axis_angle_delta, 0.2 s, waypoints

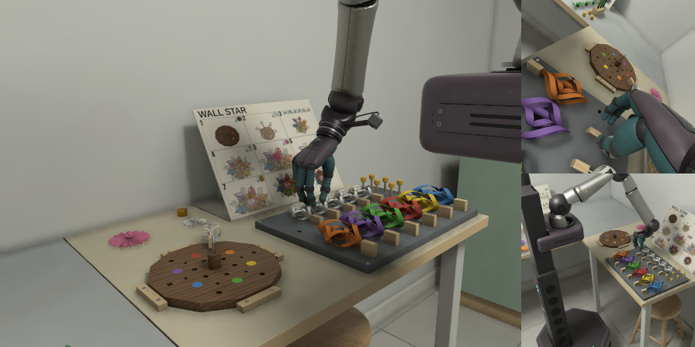R 507 -81 62, 0 0 -100, 0 100 0, 24, tips 15 27 125, 24 67 125, 7 66 125, -10 40 66, -22 39 60. Base. Camera -92 581 339, 74 -62 -24, -65 -76 -3

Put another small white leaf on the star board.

position: -0.1 -0.2 -0.4; rotation: -0.81 -0.16 0.57 0.2; gripper: 2.4; thumb: 0.0 0.0 0.0; index: 0.0 0.0 0.0; middle: 0.0 0.0 0.0; ring: 0.0 0.0 0.0; little: 0.1 0.0 0.0
base: 0.0 0.0 0.0
